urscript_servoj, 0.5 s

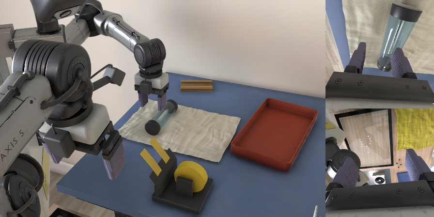R joints 22 118 32 134 150 -92 2, 204 -285 302, 12 17 -98, 80 -60 0, 94. L joints 115 55 -109 126 103 -83 -60, 411 233 70, 1 0 -100, 78 -62 1, 52. Torso joints 122. Base. Camera 226 -755 669, 18 83 -53, 97 -23 -3
servoj([0.3890, 2.0583, 0.5661, 2.3401, 2.6123, -1.6108, 0.0329]) # right
rq_move(0) # right
servoj([2.0129, 0.9576, -1.9005, 2.2047, 1.7913, -1.4519, -1.0520]) # left
rq_move(114) # left
set_torso([0.122])
set_base([0.000, 0.000, 0.0000])

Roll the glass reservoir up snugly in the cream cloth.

servoj([0.3881, 2.0617, 0.5680, 2.3357, 2.6150, -1.6123, 0.0308]) # right
servoj([1.9603, 1.1169, -1.9822, 2.3620, 1.6474, -1.4092, -1.0404]) # left
rq_move(178) # left
set_torso([0.120])
set_base([0.000, 0.000, 0.0003])
